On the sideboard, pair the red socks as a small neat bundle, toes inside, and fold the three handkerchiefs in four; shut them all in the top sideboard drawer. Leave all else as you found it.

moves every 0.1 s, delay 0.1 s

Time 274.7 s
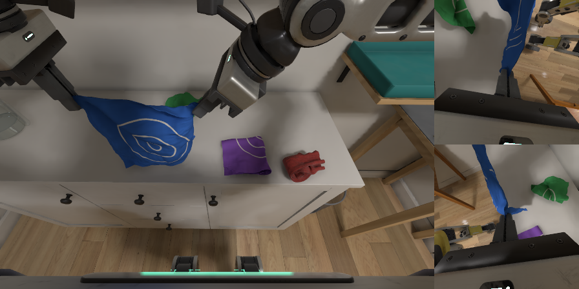C554 R493559310440579513521500598002e597513293 L438556311509600500501500400002e379512264 E500554

R500501498496505500500 L500501498
R500502495492509501500 L500502496
R500502494491510501500 L500502495
R500502494491510501500 L499501495
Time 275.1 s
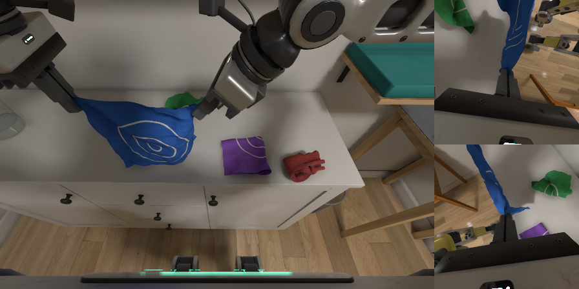C554 R493559309440579512529507596002e597513294 L438557310509600500501500400002e379512264 E500554

R500502495491510501500 L499501495
R500501495491511501500 L500501495500501500500
R501501494491511501500 L500501495
R501502494491510502500 L500501495
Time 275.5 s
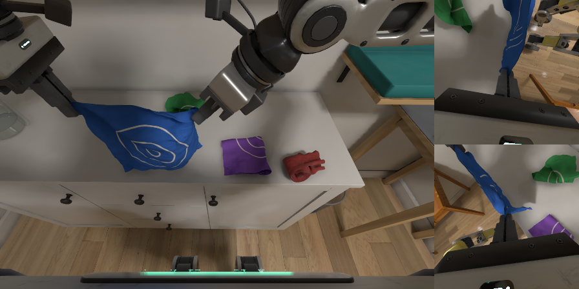C554 R493560307441580511543520588002e597513294 L437557308509600500501500400002e378513262 E500554

R500502495491510502500 L499501495
R500502495491510501500e500496499 L500501495
R500502495491511501500 L500501495
R500501495491511501500 L500501495
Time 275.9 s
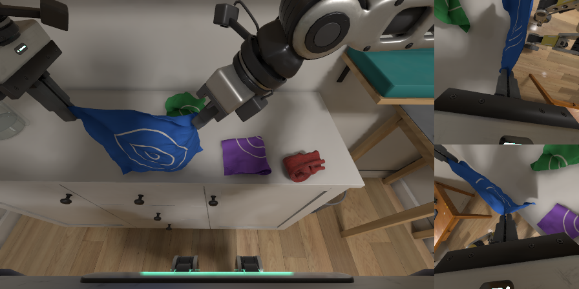C554 R493561304440580509555532577002e597513293 L437558306509600500501500400002e377514261 E500554

R500501495491510501500 L500501496
R500502494491510501500 L499502496
R500502494491510501500 L499502495
R500502494491510501500 L499502495
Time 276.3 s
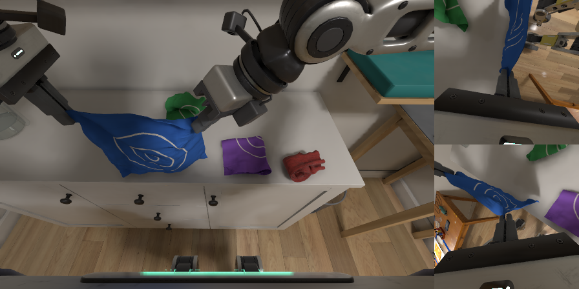C554 R493561302440580508565543563002e597512293 L437558304509600500501500400002e377514260 E500554

R500502495491511502500 L500501495
R500502495491511502500 L500501495
R501502495491510501500 L500501495
R501502495491510501500 L500501495
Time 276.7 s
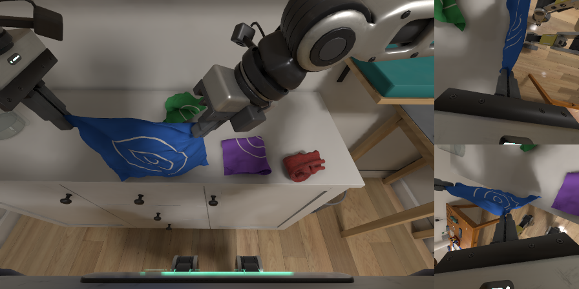C554 R493562300440579507573551546002e598513293 L437559302509600500501500400002e376515258 E500554

R500502495490511501500 L499501495
R500501494491511501500 L499501495
R500501494491510501500 L500502495
R500502495491510501500e501497499 L500502495
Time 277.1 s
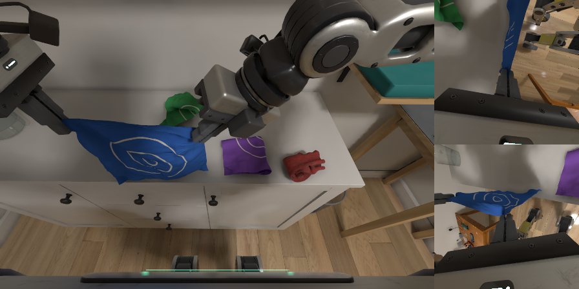C554 R493563297439579505577558526002e598513293 L437559300509600500501500400002e375516257 E500554

R500502495491510501500 L500501495
R500501495492509501500 L499501496
R500501497495506501500
L500500499
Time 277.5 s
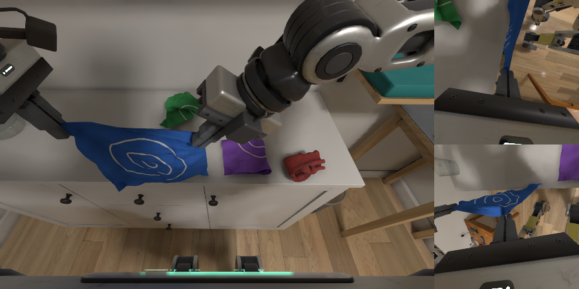C554 R493563295439579504579561508002e598512293 L436560298509600500501500400002e375517255 E500554

hold
hold
hold
hold
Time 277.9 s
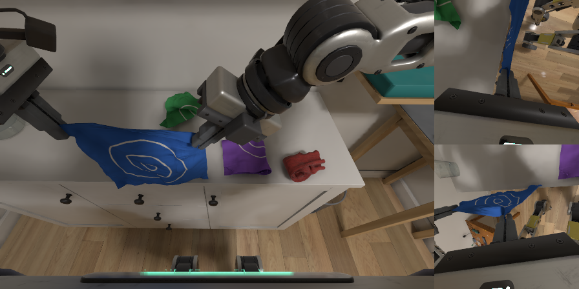C554 R493563295438579504579561507002e598513292 L436560298509600500501500400002e375517255 E500554

hold
hold
hold
hold
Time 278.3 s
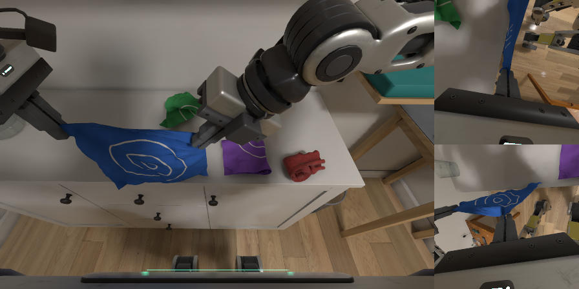C554 R493563295438579504579561507002e598513292 L437560298509600500501500400002e375517255 E500554

hold
hold
hold
hold
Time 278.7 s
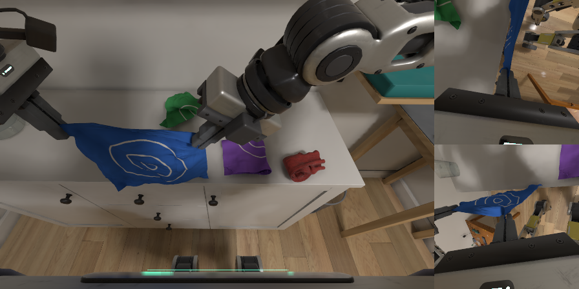C554 R493563295438579504579561507002e598513292 L437560298509600500501500400002e375517255 E500554

hold
hold
hold
hold
R500499491499501499500 L500500495
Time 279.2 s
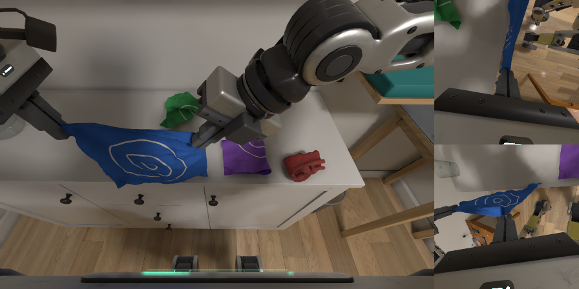C554 R493563295438579504579561507002e598513292 L437560298509600500501500400002e375517255 E500554

R500498482499501498500 L500501490
R500497477500500497500 L500500488
R500499479 L499501489
R500508487500500499500 L500510493
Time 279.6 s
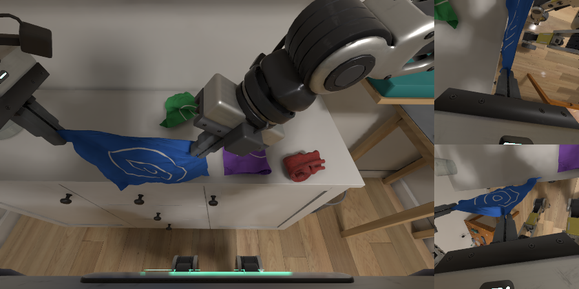C554 R493563289440580504580559506002e597510293 L437560295509600500501500400002e374518253 E500554

R500519496 L500520498
R500524500 L500525500
R500525500e497512505 L500525500
R500525500 L500524500
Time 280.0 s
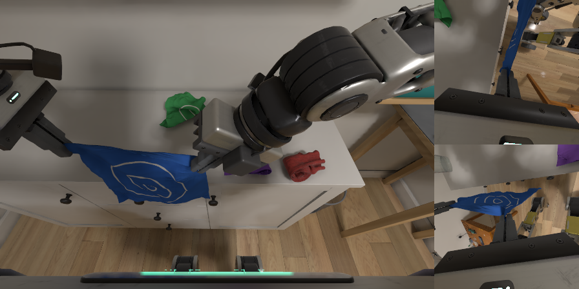C554 R493569286441581504581559506002e595513295 L436567293509600500501500400002e373520251 E500554

R500525500 L500524500
R500525500 L500524500
R500523501 L500523501
R500517508 L500518507
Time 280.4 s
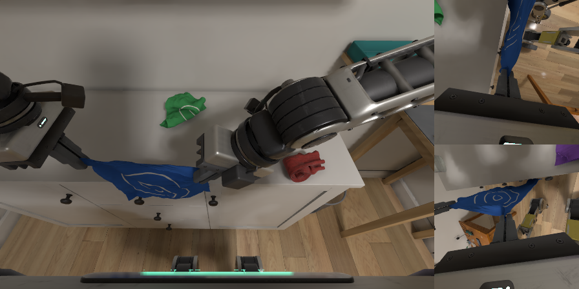C554 R492580286441581504581559506002e594520297 L436578293509600500501500400002e373523251 E500554

R501511515 L500511514e503494510
R501508518 L500508518e504495514
R501507518 L500506519e504497514
R500507518 L500508517e504496513
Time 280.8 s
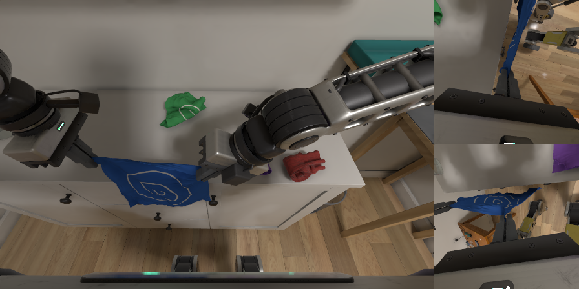C554 R493586291441581504581559507002e594523297 L436583298509600500501500400002e374522255 E500554

R501508518 L500508517e505496513
R501507518 L500507518e505498513
R501507518 L500507518e505499513
R500508518 L500507517e505501513
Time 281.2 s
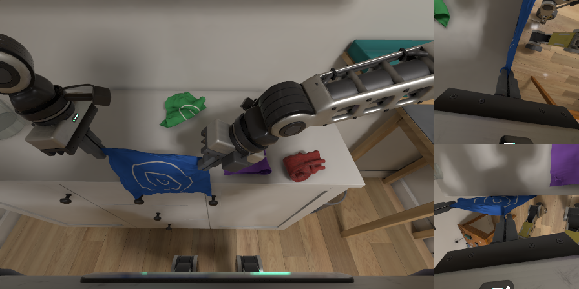C554 R493589298441581504581559507002e595524297 L437586305509600500501500400002e376520261 E500554

R500508518 L501507517e505501513
R501508518 L501508518e506498513
R501508517 L500508518e506498512
R500505518 L500505518e506500512
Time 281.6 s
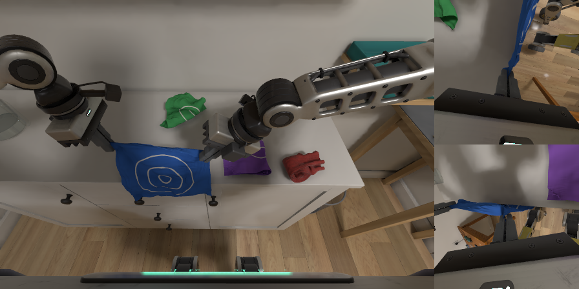C554 R493593306441581504581559507002e594525297 L437590313509600500501500400002e379521267 E500554

R500503519 L500503518
R501503520 L500503518
R501503520 L500503519
R500503520 L500503519
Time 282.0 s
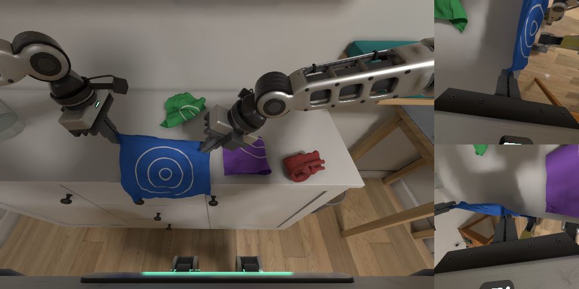C554 R493595314441581504581559507002e593527298 L437592321509600500501500400002e382521272 E500554

R500503519e495501503 L500502519
R501503520 L500502519
R501502520 L501503519
R501503519 L501503519
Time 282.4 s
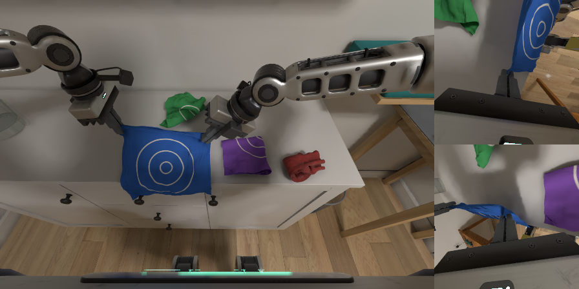C554 R494596323441581504581559507002e591528299 L437593329509600500501500400002e385521277 E500554

R500503519 L500502519
R500503520 L500502518
R501503520 L500503518e510500512
R501503519 L500503519e510499511
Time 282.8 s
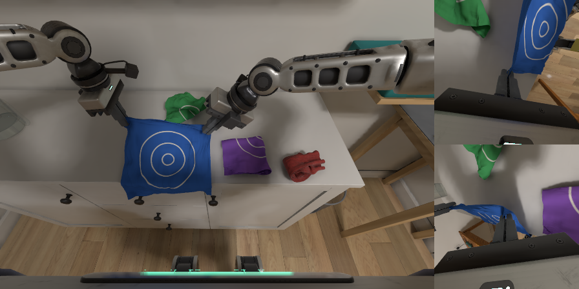C554 R494597331441581504581559507002e589531300 L437595337509600500501500400002e389522282 E500554

R500502520 L500503519e511501512
R501503520 L500503519e510502510
R501503518 L500502518
R500502511 L500502511
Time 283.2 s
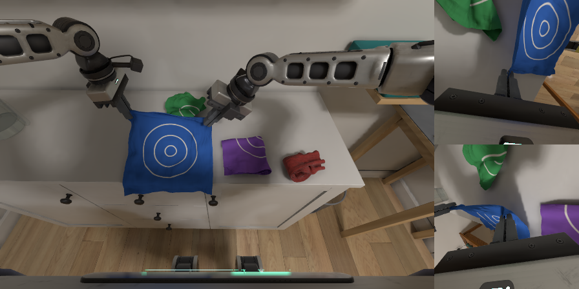C554 R494598340441581504581559507002e586534301 L438596345509600500501500400002e394522287 E500554

hold
hold
hold
hold
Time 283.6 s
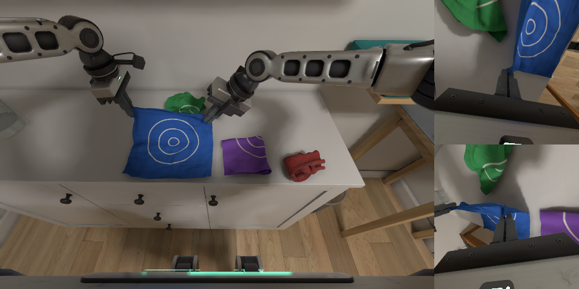C554 R494598342441581504581559506002e584535301 L438596348509600500501500400002e395522289 E500554

hold
R501500504 L499500504
R501501508 L499501509
R500502510 L499501511
R500502510 L499501510
